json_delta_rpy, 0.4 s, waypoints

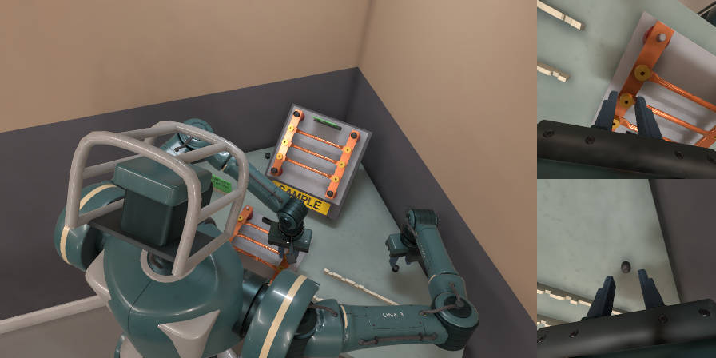R 488 -383 59, 1 0 -100, 59 -81 0, 36. L 350 -96 67, 0 -1 -100, -23 97 -1, 28. Base. Camera -228 -315 1178, 56 28 -78, 47 -88 2

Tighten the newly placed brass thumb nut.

{"right": {"position": {"x": 0.1, "y": 0.1, "z": 0.2}}, "left": {"position": {"x": 0.5, "y": 0.5, "z": -0.1}, "rotation": {"roll": -0.1, "pitch": 0.5, "yaw": 55.5}}, "base": {"forward": -0.1, "left": 0.0, "turn_left": 0.0}}
